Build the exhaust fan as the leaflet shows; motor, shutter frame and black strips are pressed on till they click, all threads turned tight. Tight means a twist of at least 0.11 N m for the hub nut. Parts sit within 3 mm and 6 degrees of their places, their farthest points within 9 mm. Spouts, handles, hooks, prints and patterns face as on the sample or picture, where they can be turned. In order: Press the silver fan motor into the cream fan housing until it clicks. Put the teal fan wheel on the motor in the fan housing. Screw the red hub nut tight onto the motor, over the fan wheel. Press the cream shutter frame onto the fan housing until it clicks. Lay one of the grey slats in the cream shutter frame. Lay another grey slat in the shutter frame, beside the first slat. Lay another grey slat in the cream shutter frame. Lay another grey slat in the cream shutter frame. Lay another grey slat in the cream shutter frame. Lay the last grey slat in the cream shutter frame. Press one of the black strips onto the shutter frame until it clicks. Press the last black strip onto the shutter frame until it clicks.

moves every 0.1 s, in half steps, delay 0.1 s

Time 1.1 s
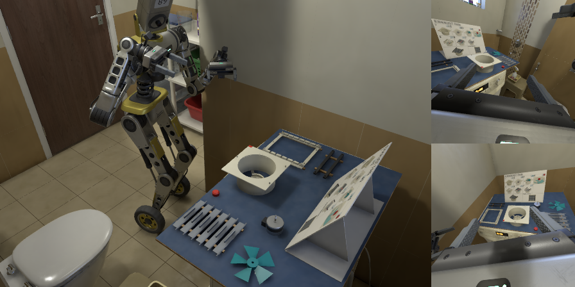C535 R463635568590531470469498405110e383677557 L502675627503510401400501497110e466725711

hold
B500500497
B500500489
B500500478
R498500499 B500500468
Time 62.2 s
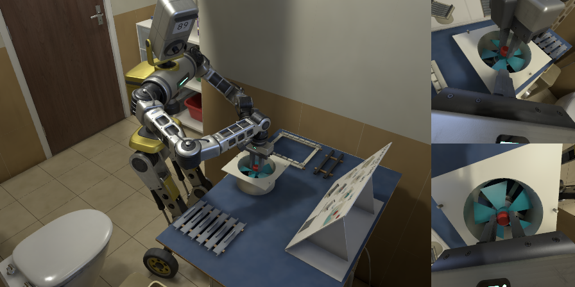C535 R535723524499600499424500564027e474675489 L532716545510556418401500487000e519711657

R506502506501500498500 L501510503
hold
hold
R506502506501472498510
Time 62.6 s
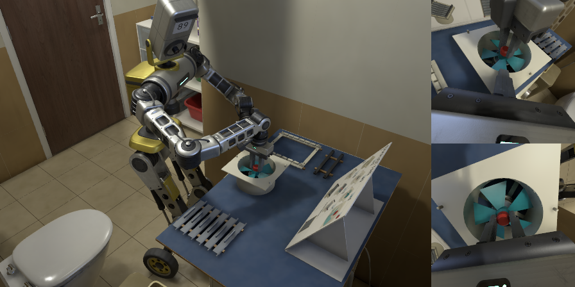C535 R535723524499600499424500565027e474675489 L532716545510556418401500487000e519712657

R506502506501442498500
R503502502500418500500
R501500498500404500500
R501500498500398500500
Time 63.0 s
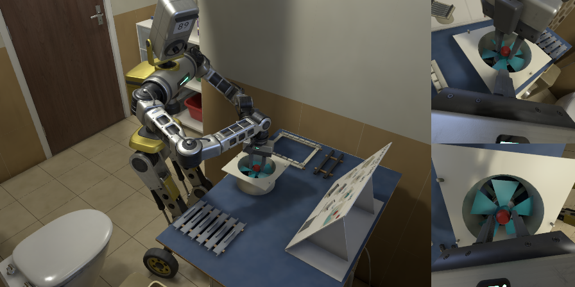C535 R536723525499600500403500523037e474674489 L533716545510556418401500487000e519712657

R501500498500396500500
R501500498500396500500
R500500500500394500500
R500500500500394500500
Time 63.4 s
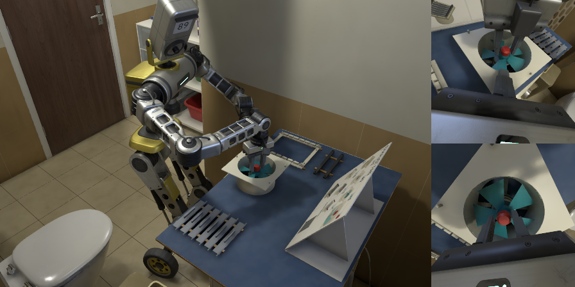C535 R536723525500600499415500448037e474673488 L533716545510556418401500487000e519712657

R500500500502396501500
R500500500502396501500
R501500498500396500500
R501500498500394500500
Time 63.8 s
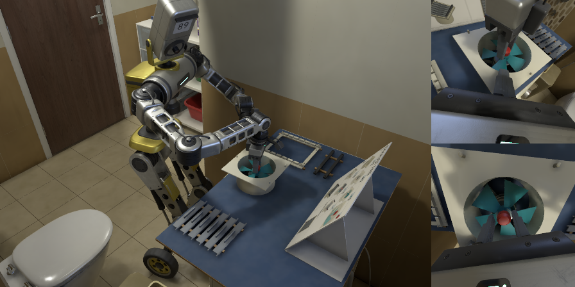C535 R535723525500600500477500403037e474671488 L533716545510556418401500487000e519711657

R502500501500394500500
R502500501500396500500
R500502500500396500500
R500502500500396500500
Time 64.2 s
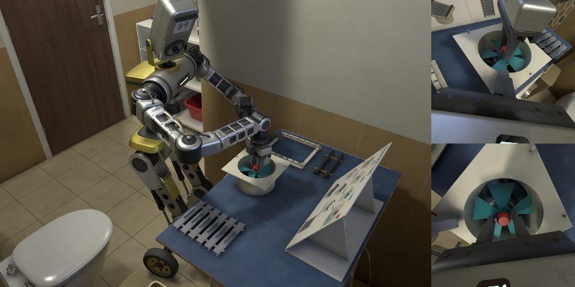C535 R536723525500600500545500410037e474670488 L533716545510556418401500487000e519711657

R500500500500396500500
R501500498500394500500
R501500498499394502500
R501500498499396502500
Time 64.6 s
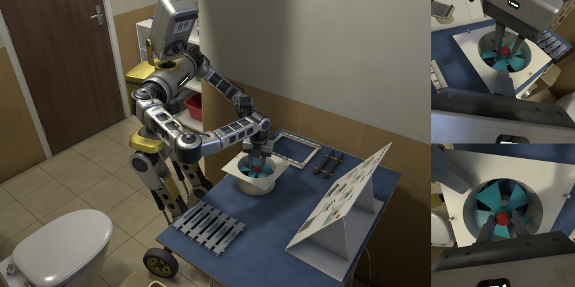C535 R536723525501600500595499469037e474669487 L533716545510556418401500487000e519711657

R500500500502396501500
R500502500502396501500e499486497
R500502500500396500500
R501500498500394500500
